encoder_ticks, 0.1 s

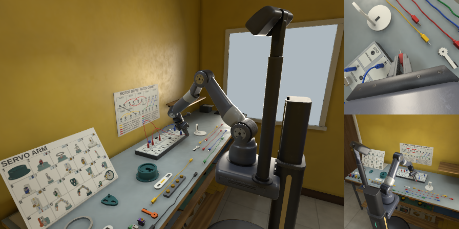R joints 11 49 81 -35 64 -56, 496 -198 66, -22 -48 -85, -91 43 -1, 11. Torso joints 525. Base. Camera -106 1036 606, 49 -83 -27, -87 -50 -3
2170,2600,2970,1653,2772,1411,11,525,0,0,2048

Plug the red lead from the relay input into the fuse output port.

2205,2586,2904,1829,2784,1341,0,525,0,0,2048
